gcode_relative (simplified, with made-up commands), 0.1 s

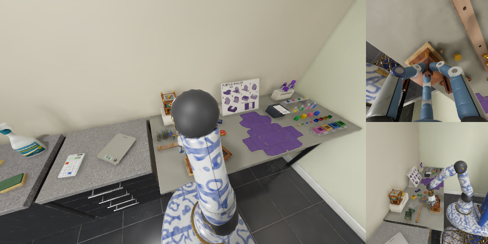R 395 -4 120, -9 -9 -99, 33 -94 6, 11, tips 0 -13 146, 12 7 146, -12 7 147. Base. Camera 19 129 759, 68 -19 -70, -27 -96 0

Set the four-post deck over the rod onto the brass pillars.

G91 G1 X0.0 Y-0.2 Z-2.4 A0.0 B0.0 C0.0 S0.0
